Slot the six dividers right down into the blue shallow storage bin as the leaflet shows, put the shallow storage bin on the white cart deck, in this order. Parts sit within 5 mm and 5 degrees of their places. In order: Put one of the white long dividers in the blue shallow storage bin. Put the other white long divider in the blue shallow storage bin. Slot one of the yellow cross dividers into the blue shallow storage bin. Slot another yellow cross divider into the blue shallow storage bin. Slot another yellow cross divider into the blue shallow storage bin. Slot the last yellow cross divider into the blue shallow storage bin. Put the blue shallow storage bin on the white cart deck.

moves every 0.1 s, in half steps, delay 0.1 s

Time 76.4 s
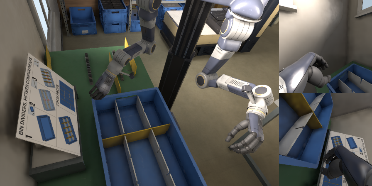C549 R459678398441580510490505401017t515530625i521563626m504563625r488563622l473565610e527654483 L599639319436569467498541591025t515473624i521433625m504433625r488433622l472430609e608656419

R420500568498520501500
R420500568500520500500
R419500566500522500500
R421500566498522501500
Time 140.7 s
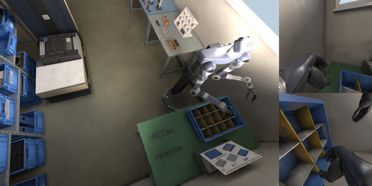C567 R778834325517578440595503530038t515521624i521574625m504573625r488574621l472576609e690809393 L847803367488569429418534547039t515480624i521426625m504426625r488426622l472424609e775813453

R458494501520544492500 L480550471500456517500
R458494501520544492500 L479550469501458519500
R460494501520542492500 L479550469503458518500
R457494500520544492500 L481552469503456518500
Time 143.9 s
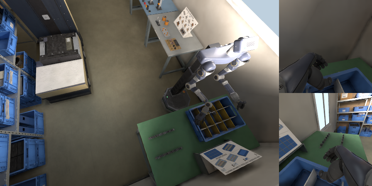C567 R701833301524575438408498462039t515520624i521574625m504574625r488575621l472576609e682813414 L838833349523573436406501467039t515480624i521426625m504426625r488426622l472423609e782813448

R493500498499508496500
hold
hold
hold
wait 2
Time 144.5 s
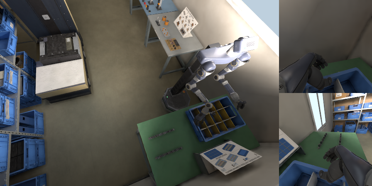C567 R700833300522573436406500467039t515520624i521574625m504574625r488575621l472576609e683813412 L838833349523573436406501467039t515480624i521426625m504426625r488426622l472423609e782813448

R501498504
R503498503
hold
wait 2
R496516501 L499516503501500502500
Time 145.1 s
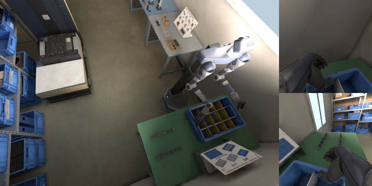C567 R701833300522573436406500467039t515520624i521574625m504574625r488575621l472576609e683813412 L838833349523573436406501467039t515480624i521426625m504426625r488426622l472423609e782813448

R494532502 L498532501
R494542502 L500542500498500501500
R497544503 L501544502
R499542503 L499542503
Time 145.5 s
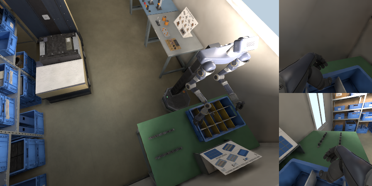C567 R700839300522573436406500467039t515520624i521574625m504574625r488575621l472576609e682813413 L838839349522573436406500467039t515480624i521426625m504426625r488426622l472423609e782813448

R499538503 L499536503
R501532502499500498500 L499530503
R499526503 L499526503
R499514503 L498514501
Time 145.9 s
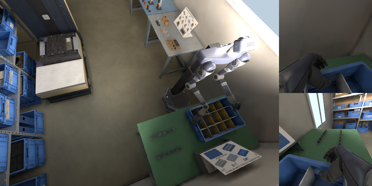C567 R700848300523573436406500467039t515520624i521574625m504574625r488575621l472576609e682813414 L838848349522573435406500467039t515480624i521426625m504426625r488426622l472423609e781813449

hold
hold
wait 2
Rt500504500i500496500m500496500r500496500l500495500 L501500502t500496500i500505500m500505500r500504500l500504500
Rt500505500i500495500m500495500r500495500 Lt500495500r500505500l500505500
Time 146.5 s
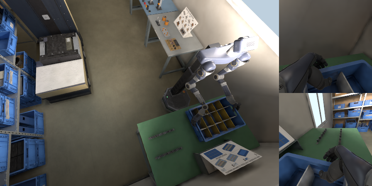C567 R700850300523573436406500467039t515520624i521574625m504573625r488575621l472576609e682813414 L838849349522573435406500467039t515480624i521426625m504426625r488426622l472424609e781813449

Rm500495500r500495500l500495500 Lt500495500i500506500m500505500r500505500l500505500
Rt500504500i500495500m500495500r500495500l500495500 L499498503t500496500i500506500m500505500r500505500l500505500
Rt500503500i500496500m500495500r500495500l500495500 Lt500497500i500506500m500505500r500505500l500505500
Rt500503500i500495500m500495500r500495500l501495500 Lt500497500i500506500m500505500r500505500l500505500
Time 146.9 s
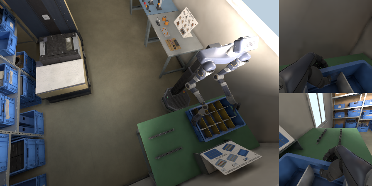C567 R700850300523573436406500467027t515525624i521568625m504567625r488568621l472569609e682813414 L838850349522573435406500467025t515474624i521434626m504433626r488433622l472431609e781813449

Rt500504500i500495500m500495500r500495500l501495500 Lt500496500i500506500m500505500r500505500l500505500
Rt500504500i500495500m500495500r500495500l500495500 Lt500496500i500506500m500505500r500505500l500506500
Rt500504500i500495500m500495500r500495500l500495500 Lt500496500i500501500m500506500r500505500l500506500
Rt500504500i500495500m500495500r500495500l500495500 Lt500496500i500500499m500506499r500505500l501506500
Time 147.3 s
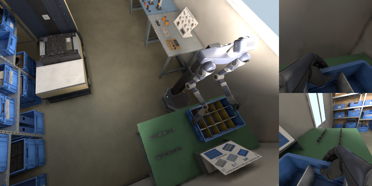C567 R700850300523573436406500467016t515530624i521561625m504560625r488561621l472562609e682813414 L838850349523573435406500467015t515470624i521440626m504439626r488439622l472438609e781813449

Rt500504500i500495500m500499500r500495500l500495500 Lt500496500m500500499r500505500l501506500
Rt500504500i500500499r500495500l500495500 Lt500496500r500505500l500506500
Rt500506498i500496498m501497498r500495500l500496500 Lt500495498i500504499m500504498l500502500
Rt501518493i499489496m501493497 Lt501484494i499511497m500509497
